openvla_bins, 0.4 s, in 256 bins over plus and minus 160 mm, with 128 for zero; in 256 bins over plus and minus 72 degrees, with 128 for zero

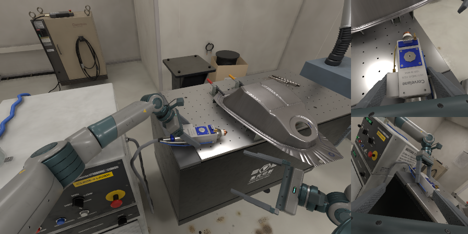R 227 189 592, -80 -19 57, 43 -85 30, 128. L 83 85 774, 66 52 55, 14 63 -76, 98. Camera 579, 0 -77 -63

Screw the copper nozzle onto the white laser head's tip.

128 128 128 128 128 128 255 134 116 144 128 107 112 175
